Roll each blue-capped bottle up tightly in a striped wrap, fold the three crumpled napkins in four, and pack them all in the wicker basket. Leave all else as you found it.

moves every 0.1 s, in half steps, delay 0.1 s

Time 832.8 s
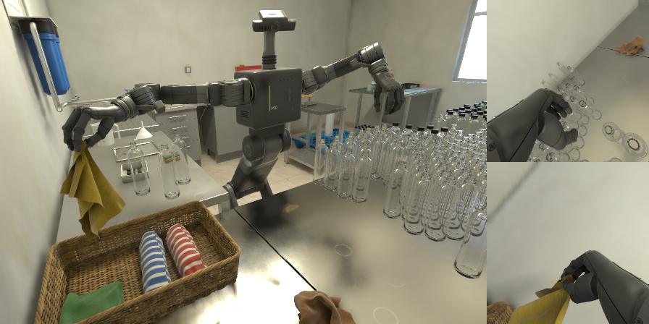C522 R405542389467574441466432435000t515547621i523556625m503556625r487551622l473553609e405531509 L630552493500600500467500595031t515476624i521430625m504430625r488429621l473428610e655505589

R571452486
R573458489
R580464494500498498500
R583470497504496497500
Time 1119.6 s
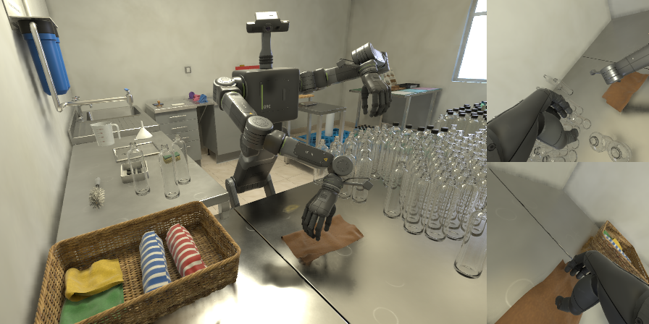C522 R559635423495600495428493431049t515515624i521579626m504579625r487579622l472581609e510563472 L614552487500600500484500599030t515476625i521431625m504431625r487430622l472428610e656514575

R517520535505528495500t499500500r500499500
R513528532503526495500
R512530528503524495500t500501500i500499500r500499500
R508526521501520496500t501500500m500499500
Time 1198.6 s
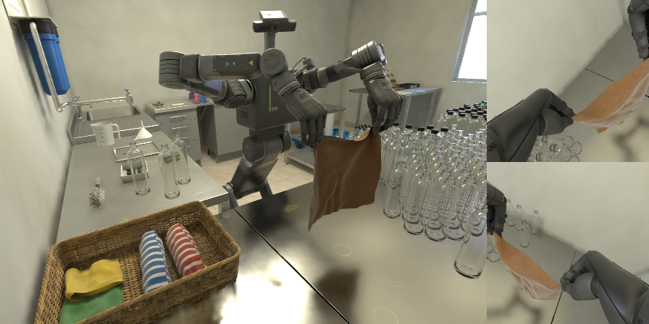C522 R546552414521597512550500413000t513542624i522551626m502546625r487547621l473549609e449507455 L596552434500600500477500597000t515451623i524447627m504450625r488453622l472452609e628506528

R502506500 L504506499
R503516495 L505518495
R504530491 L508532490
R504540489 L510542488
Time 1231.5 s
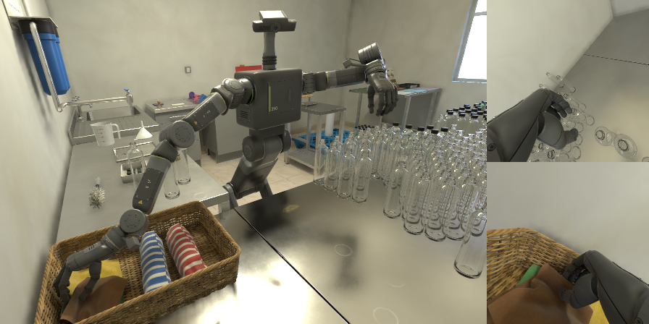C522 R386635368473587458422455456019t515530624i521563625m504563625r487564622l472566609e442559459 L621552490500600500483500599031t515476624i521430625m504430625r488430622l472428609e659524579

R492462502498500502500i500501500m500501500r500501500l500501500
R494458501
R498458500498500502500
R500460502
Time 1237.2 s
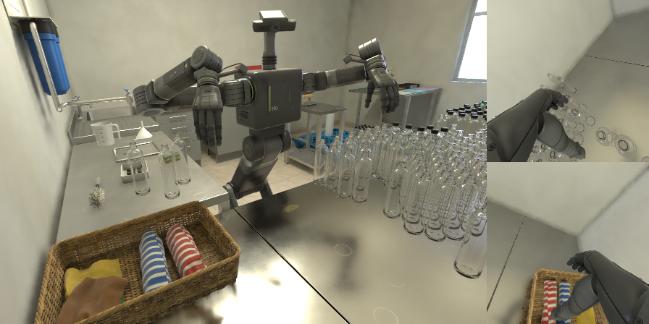C522 R481549421502600497508497400091t514494624i521600625m504599625r487600622l473598606e415532483 L621548490500600500484500599093t515507624i521399625m504400625r487399621l472400605e659522578

R562490547502476502500t501497499i500503499m500504500r500504500l499505497 L502496502t500503499i500498500m500497500r500497500
R562490547502476502500l500504498 Li500499500r500498500l500498499
R560492543502476502500t500497499i500503499m500503500r500503500l500504498 L502496502t500502500i500498500m500498500r500497500
R553494540502478502500t500499500i500501500m501500500r500501500l500502499 Li500497499m500498500l500498499
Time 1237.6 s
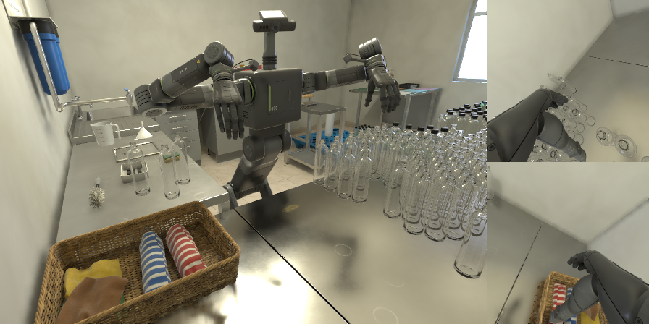C522 R493547431501600499524498403096t515490624i521603625m504604625r487604622l472601604e418532477 L621547490500600500483500599096t515510623i521397625m504396626r487396621l472397603e658522578

R541496531502484502500t500498500i500502500m500502500r500502500l500502499
R529498523502488500500 L500498500
R517498513 Lt500501500
hold
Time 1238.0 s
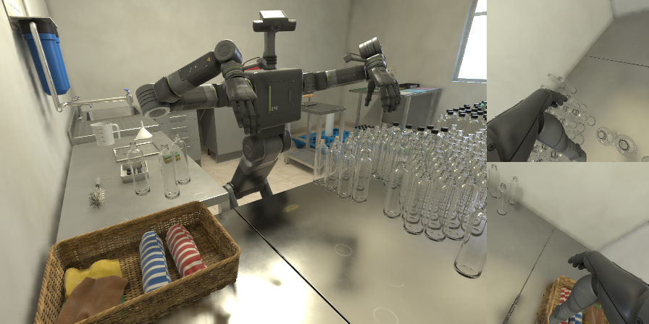C522 R502547437500600500536500407096t515488623i521606624m504606625r487607622l472604603e422531472 L621547490500600500483500599096t515512623i521394624m504394626r487393621l472395602e658522578

L500498502
hold
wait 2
L502498502
R502500500 L505500503
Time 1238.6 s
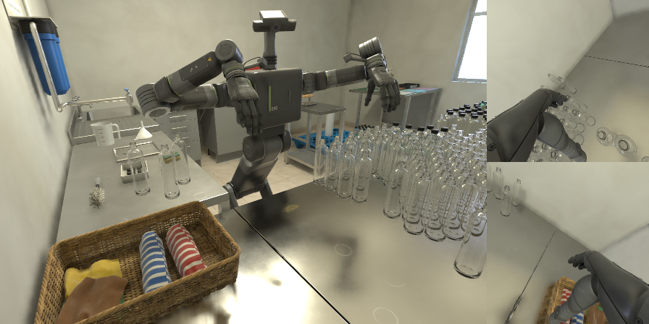C522 R503547438500600500537500407096t515488623i521606624m504606625r487607622l472604602e422531471 L621547490500600500483500599096t515512623i521394624m504394626r487393621l472395602e658522578

L507500503
hold
hold
hold
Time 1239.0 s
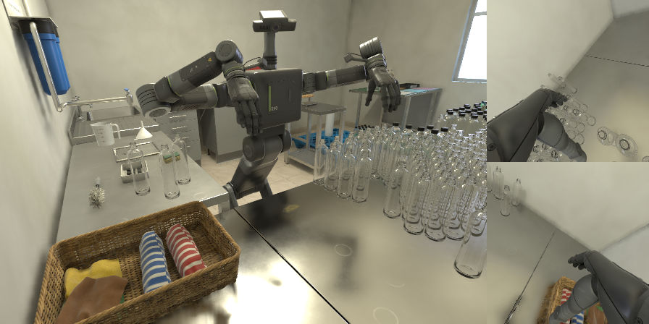C522 R503547437500600500537500407096t515488623i521606624m504606625r487607622l472604602e422531471 L622547490500600500483500599096t515512623i521394624m504394626r487393621l472395602e659522579

hold
hold
hold
hold
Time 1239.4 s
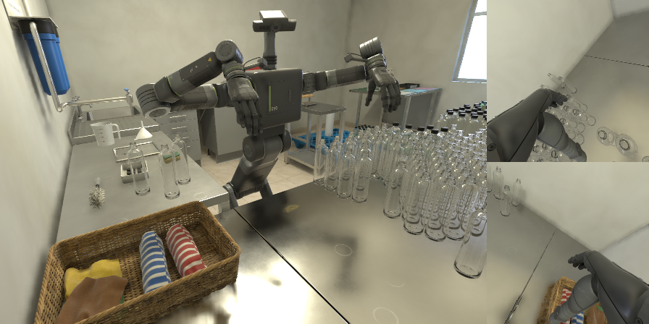C522 R503547437500600500537500407096t515488623i521606624m504606625r487607622l472604602e422531471 L622547490500600500483500599096t515512623i521394624m504394626r487393621l472395602e659522579

hold
hold
hold
hold
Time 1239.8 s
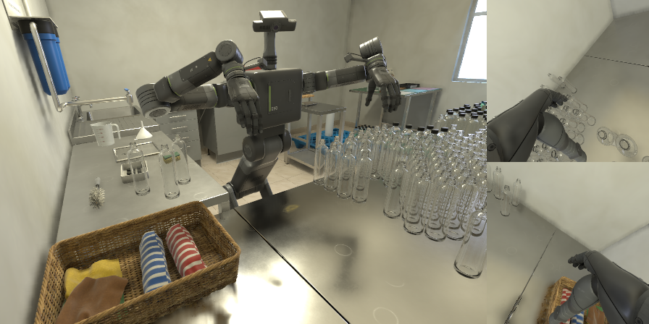C522 R503547437500600500537500407096t515488623i521606624m504606625r487607622l472604602e422531471 L622547490500600500483500599096t515512623i521394624m504394626r487393621l472395602e658522578

done
